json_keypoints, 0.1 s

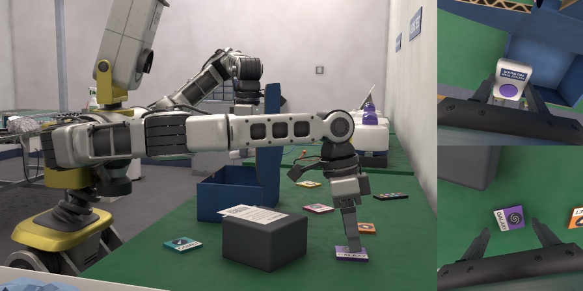R 640 -194 38, 20 3 -98, -13 99 0, 82. L 357 125 139, -2 0 -100, 4 -100 0, 57. Base. Camera 656 -1071 332, -30 94 -15, 95 30 0
{"right": {"points": [615.7, -197.9, 155.6, 646.6, -245.0, 38.0, 633.5, -143.8, 38.3]}, "left": {"points": [359.9, 124.1, 259.1, 358.5, 86.0, 138.9, 355.8, 163.2, 139.3]}, "base": [0.0, 0.0, 0.000]}

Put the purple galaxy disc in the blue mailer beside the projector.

{"right": {"points": [615.5, -197.8, 156.1, 646.4, -244.8, 38.5, 633.4, -143.6, 38.9]}, "left": {"points": [362.0, 86.1, 258.1, 362.3, 50.1, 138.0, 361.0, 122.3, 138.1]}}
